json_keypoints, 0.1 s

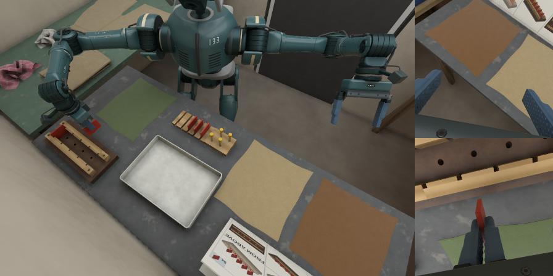R 432 -413 905, -1 1 -100, -48 -88 0, 5. L 422 520 1050, 67 0 -74, 0 -100 0, 110. Base. Camera 815 136 1576, -49 -9 -87, -12 99 -4
{"right": {"points": [433.5, -413.5, 1024.6, 438.3, -401.8, 904.7, 426.4, -423.5, 904.6]}, "left": {"points": [341.4, 520.1, 1138.5, 422.1, 455.2, 1049.6, 422.3, 585.2, 1049.9]}, "base": [0.0, 0.0, 0.000]}

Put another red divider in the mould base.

{"right": {"points": [447.4, -459.3, 1025.5, 451.3, -450.3, 905.5, 441.7, -467.8, 905.5]}}
